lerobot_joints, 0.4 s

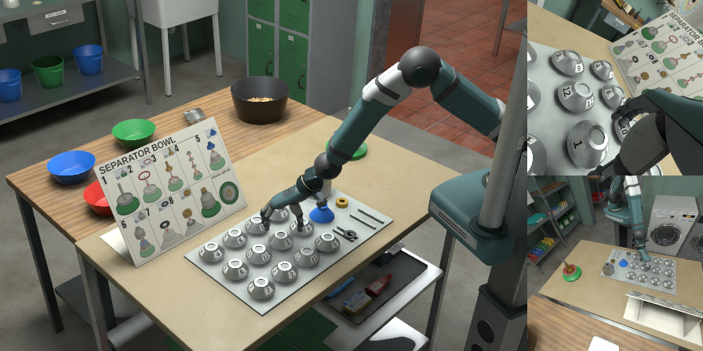R joints -58 46 106 -9 0, 357 507 65, 1 1 -100, 52 85 1, 77, tips 15 0 125, 24 93 125, 7 93 125. Torso joints 755. Base. Camera -883 1121 1158, 76 -34 -55, -41 -91 0
{"j1.pos": -58.1, "j2.pos": 46.1, "j3.pos": 105.6, "j4.pos": -9.2, "j5.pos": -0.3, "grip.pos": 81, "thumb_x.pos": 14.8, "thumb_y.pos": 0.3, "thumb_z.pos": 124.7, "index_x.pos": 23.7, "index_y.pos": 92.6, "index_z.pos": 125.3, "middle_x.pos": 6.7, "middle_y.pos": 92.6, "middle_z.pos": 125.1, "t1.pos": 754.7, "forward.pos": 0.0, "left.pos": 0.0, "turn_left.pos": 0.0}

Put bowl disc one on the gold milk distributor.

{"j1.pos": -59.6, "j2.pos": 46.9, "j3.pos": 104.5, "j4.pos": -8.9, "j5.pos": -0.1, "grip.pos": 81, "thumb_x.pos": 14.9, "thumb_y.pos": 0.2, "thumb_z.pos": 124.6, "index_x.pos": 23.6, "index_y.pos": 92.8, "index_z.pos": 125.3, "middle_x.pos": 6.6, "middle_y.pos": 92.8, "middle_z.pos": 125.1, "t1.pos": 754.7, "forward.pos": 0.2, "left.pos": 0.0, "turn_left.pos": 0.0}
